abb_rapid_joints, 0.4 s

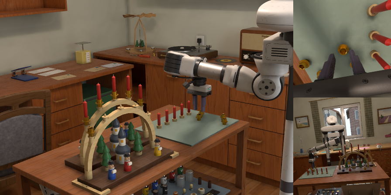R joints -9 99 101 98 82 78 14, 652 -325 71, -1 1 -100, 98 -18 -1, 34. Torso joints 636. Base. Camera -143 1484 706, 50 -82 -28, -86 -51 -3
MoveAbsJ [-9.5,99.2,101.3,97.9,81.9,78.0,13.6], vmax, fine, tool0;
g_MoveTo 33.7;
Set_torso [635.5];
Set_base [0.0,0.0,0.0];

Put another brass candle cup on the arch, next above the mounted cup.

MoveAbsJ [-8.8,98.6,101.8,97.4,82.7,77.3,13.5], vmax, fine, tool0;
Set_base [0.1,0.0,0.0];
